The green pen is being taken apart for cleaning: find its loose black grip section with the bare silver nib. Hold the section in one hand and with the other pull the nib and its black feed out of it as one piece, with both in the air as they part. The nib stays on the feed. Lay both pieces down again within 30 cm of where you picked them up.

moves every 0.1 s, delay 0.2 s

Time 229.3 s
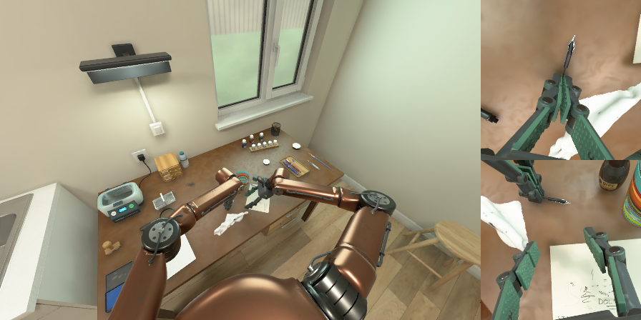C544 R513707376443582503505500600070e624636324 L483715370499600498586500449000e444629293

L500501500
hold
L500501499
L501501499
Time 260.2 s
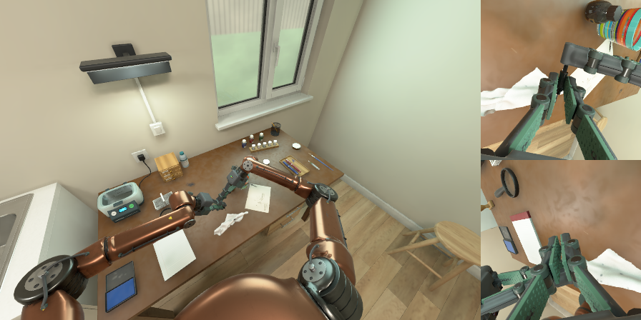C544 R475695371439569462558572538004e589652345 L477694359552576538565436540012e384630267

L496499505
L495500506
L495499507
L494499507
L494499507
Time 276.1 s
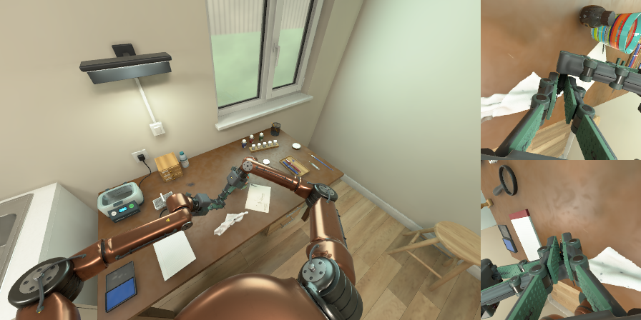C544 R475696369439569461559572537008e589652345 L475694361553575539564434540012e384628268

R505501493
R507502492
R508502491 L497499502
hold
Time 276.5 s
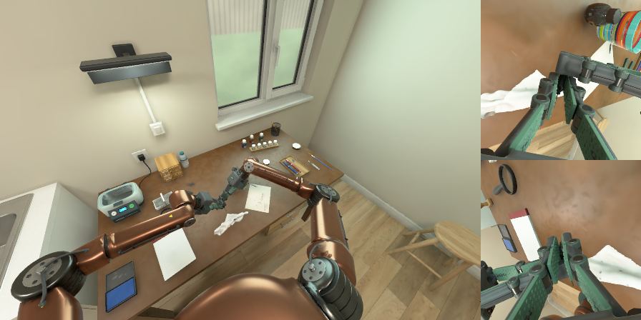C544 R476696368439569462558572538008e591652344 L476694360552577538565436540012e384627269

hold
R503502494
hold
hold
R505502492
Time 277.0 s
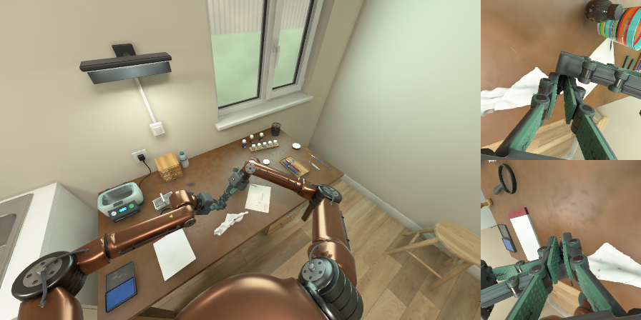C544 R477696368438569463558572537008e593652343 L477694360552577537565436540012e384627269

R506502491
R506502491
hold
hold
hold
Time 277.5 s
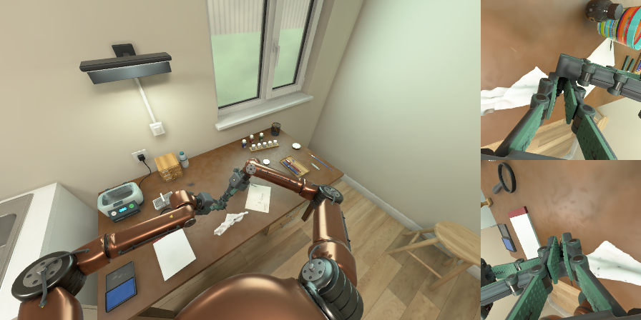C544 R477696367438569463558572537008e594652343 L477694359553577537565436540012e384627269

R502502496499498499506
R499501499
R496500503
R493499506
R493498508
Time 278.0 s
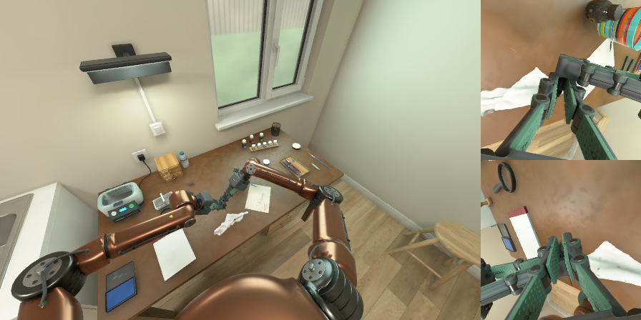C544 R477696367438569463558572538014e592652343 L476694360552577538565436540012e384627268

R496496508500500500504
R504489509500500500500
R512483509
R519480507
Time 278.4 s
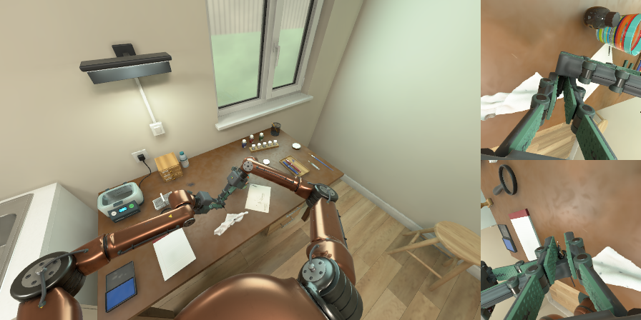C544 R475695370439569461558572537018e589652345 L475694361551577539565436540012e384627268

R522483501
R523489487e526486491
R524495474
R520501467
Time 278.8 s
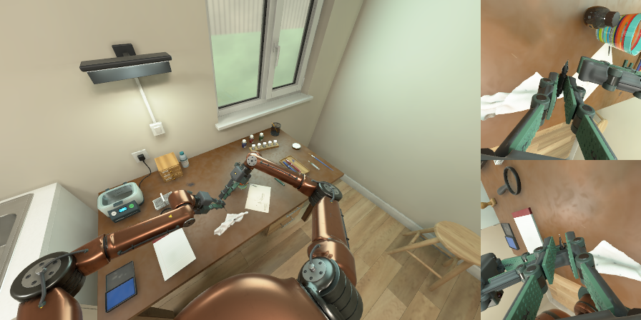C544 R482689372439569462558572538018e595648344 L475694361551577539565436540012e384627268

R514505468
R502511476
R492515484
R486515490
